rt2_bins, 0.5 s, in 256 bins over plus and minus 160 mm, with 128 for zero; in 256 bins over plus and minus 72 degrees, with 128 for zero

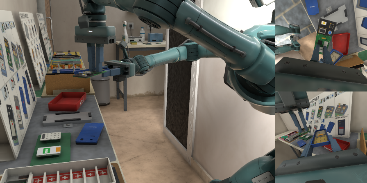R 557 141 103, 32 95 0, 95 -32 1, 49. L 512 235 139, 1 1 -100, 100 -3 1, 13. Base. Camera 86 934 286, 37 -89 -26, -92 -39 1

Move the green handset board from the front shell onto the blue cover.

0 128 128 128 128 128 128 169 93 199 82 128 128 156 255 128 128 128
